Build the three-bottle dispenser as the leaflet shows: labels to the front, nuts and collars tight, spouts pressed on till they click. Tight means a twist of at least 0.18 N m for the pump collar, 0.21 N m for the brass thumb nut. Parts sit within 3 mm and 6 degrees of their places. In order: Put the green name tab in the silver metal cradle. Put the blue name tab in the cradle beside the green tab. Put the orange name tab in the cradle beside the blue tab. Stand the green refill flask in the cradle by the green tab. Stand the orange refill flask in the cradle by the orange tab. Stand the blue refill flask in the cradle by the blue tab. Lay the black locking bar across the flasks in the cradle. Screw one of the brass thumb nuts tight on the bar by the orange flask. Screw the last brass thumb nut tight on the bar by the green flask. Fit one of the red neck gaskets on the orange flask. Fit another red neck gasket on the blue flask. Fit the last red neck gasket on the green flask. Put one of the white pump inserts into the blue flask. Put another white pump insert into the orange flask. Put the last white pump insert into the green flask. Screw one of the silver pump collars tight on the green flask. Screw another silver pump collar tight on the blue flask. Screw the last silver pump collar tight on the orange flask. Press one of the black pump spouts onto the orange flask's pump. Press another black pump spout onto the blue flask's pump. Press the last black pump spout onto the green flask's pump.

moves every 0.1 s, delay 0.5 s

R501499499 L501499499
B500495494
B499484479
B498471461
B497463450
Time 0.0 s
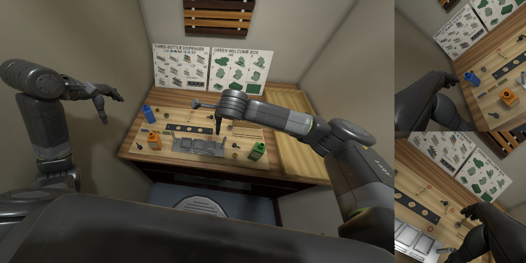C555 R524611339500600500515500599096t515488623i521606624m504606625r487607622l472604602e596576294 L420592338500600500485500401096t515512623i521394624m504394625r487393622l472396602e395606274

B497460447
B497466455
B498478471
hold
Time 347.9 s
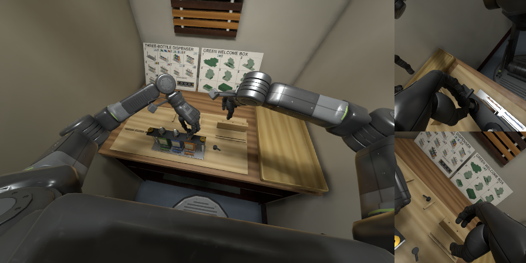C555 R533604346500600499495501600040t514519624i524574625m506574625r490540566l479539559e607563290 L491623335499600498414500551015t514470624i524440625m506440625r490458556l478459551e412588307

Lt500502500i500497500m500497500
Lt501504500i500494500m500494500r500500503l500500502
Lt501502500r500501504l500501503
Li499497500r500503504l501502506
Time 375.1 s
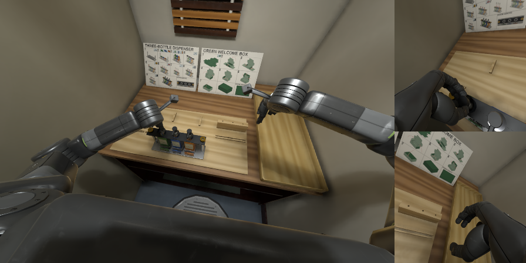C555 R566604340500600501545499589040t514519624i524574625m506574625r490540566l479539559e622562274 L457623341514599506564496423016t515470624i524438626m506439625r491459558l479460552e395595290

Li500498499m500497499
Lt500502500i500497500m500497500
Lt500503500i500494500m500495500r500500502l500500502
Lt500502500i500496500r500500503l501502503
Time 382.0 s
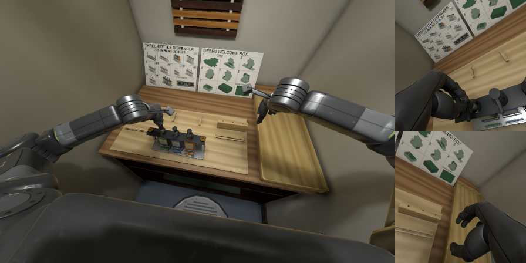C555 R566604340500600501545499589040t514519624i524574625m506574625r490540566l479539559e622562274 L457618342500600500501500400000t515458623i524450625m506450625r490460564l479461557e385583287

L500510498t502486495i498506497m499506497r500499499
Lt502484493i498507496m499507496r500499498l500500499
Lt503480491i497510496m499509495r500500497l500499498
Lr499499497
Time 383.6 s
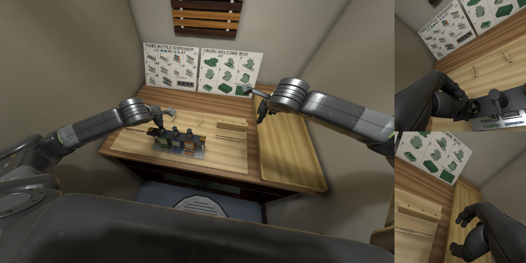C555 R566604340500600501545499589040t514519624i524574625m506574625r490540566l479539559e622562275 L457620342501600501507501400000t514455623i523451625m504452624r490457556l478458551e385585287

L450486508t500529502i500476500m501475501l501502506e468465468
L442500510i499486499m501485500e467461460
L442509511i499495499r500500502l500500502e473463461
L450519510m500498500r500500502l500500502e481471468
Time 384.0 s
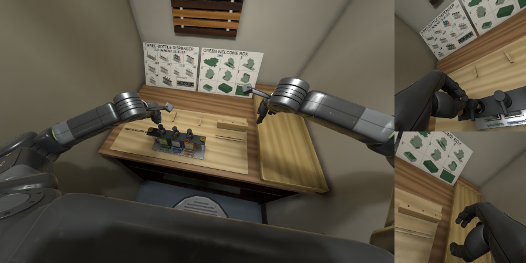C555 R566604340500600501545499589040t514519624i524574625m506574625r490540566l479539559e622562274 L453612342500600500507500400000t515457623i524446626m506447624r490458558l479459552e383580287

L461526507l500500501
L477527504
L489522502
L498513500
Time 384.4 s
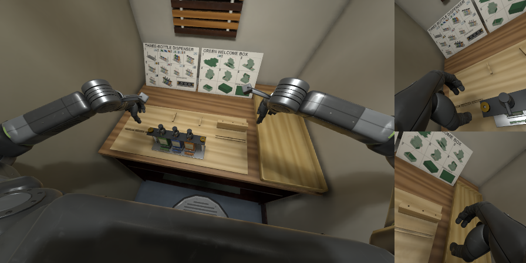C555 R566604340500600501545499589040t514519624i524574625m506574625r490540566l479539559e622562274 L432610347500600500506500400049t515485625i524421626m506421625r490460565l479461558e371566273

hold
L501500499
hold
hold
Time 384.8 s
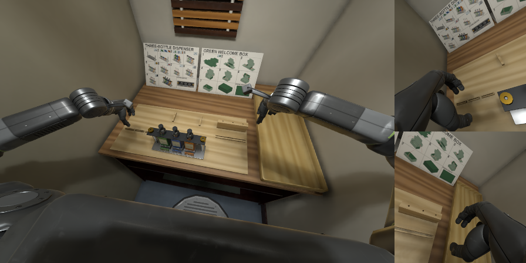C555 R566604340500600501545499589040t514519624i524574625m506574625r490540566l479539559e622562274 L420621349500600500506500400050t515486625i524421625m506421625r490460566l479461560e368561267

hold
hold
L502498500
hold
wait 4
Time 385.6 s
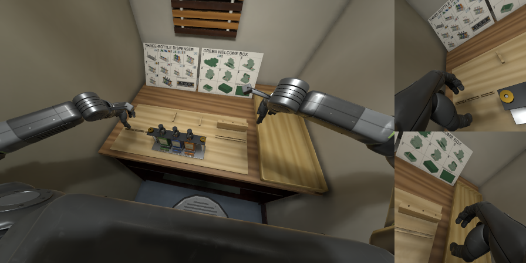C555 R566604340500600501545499589040t514519624i524574625m506574625r490540566l479539559e622562274 L420622349500600500506500400050t515486625i524421625m506421625r490460566l479461560e368562267

hold
hold
hold
hold
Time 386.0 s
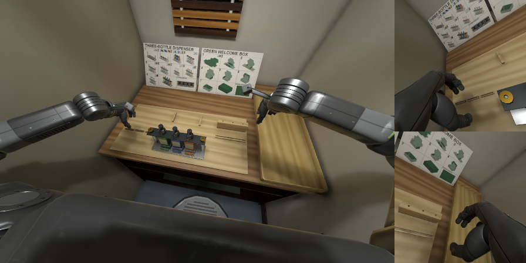C555 R566604340500600501545499589040t514519624i524574625m506574625r490540566l479539559e622562274 L420622349500600500506500400050t515486625i524421625m506421625r490460566l479461560e369562267

hold
hold
hold
hold
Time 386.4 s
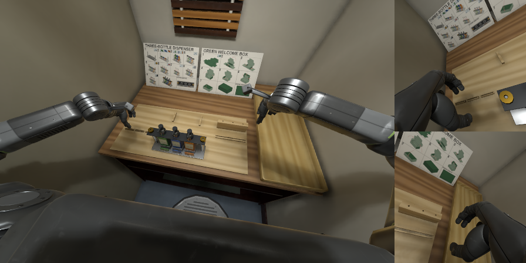C555 R566604340500600501545499589040t514519624i524574625m506574625r490540566l479539559e622562274 L420622349500600500506500400050t515486625i524421625m506421625r490460566l479461560e369562267

done
